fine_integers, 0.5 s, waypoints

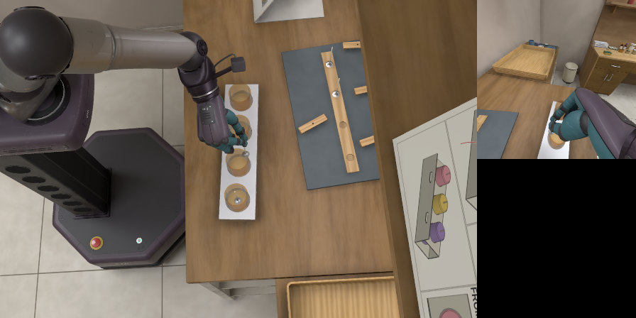R 500 -114 969, 47 -9 -88, -18 -98 0, 0, tips 15 37 125, 17 50 125, 7 44 70, -9 41 62, -22 40 56. Base. Camera 557 -516 2010, -6 33 -94, 100 -5 -8
49998,-11427,96868,29859,-2775,7604,0,1479,3725,12455,1714,4964,12503,671,4364,7041,-950,4082,6240,-2169,4009,5648,0,0,0

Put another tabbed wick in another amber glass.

47699,-12208,96165,29902,-2992,7468,0,1497,4129,12421,1623,5100,12487,668,4363,7119,-952,4091,6231,-2150,4010,5636,-8,-17,-1
